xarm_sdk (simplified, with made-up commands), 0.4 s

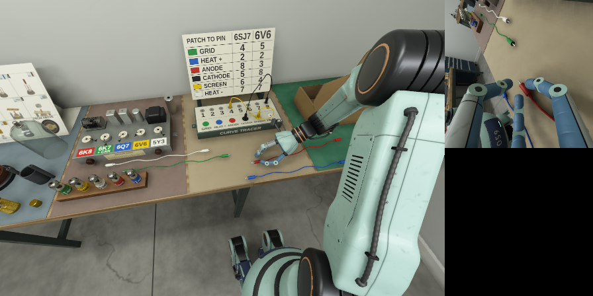R 367 -15 37, -5 79 -61, 4 -61 -79, 25, tips 0 -21 146, 18 11 147, -18 10 146. Base. Head -10 56. Camera 47 198 621, 55 -10 -83, -17 -98 0
arm.set_servo_cartesian([367.4, -15.3, 37.4, -127.9, 0.0, 3.6])
arm.set_gripper_position(152)
arm.move_thumb(0.0, -20.6, 146.3)
arm.move_index(17.9, 10.5, 146.5)
arm.move_middle(-17.9, 10.4, 146.3)
base.move(0.0, 0.0, 0.0)
head.move(-10.0, 56.0)

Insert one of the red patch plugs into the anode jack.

arm.set_servo_cartesian([359.5, -13.0, 19.1, -127.9, -0.1, 2.7])
arm.set_gripper_position(94)
arm.move_thumb(0.0, -18.9, 146.7)
arm.move_index(16.5, 10.0, 146.7)
arm.move_middle(-17.0, 9.9, 146.5)
base.move(-0.1, -0.1, 0.0)
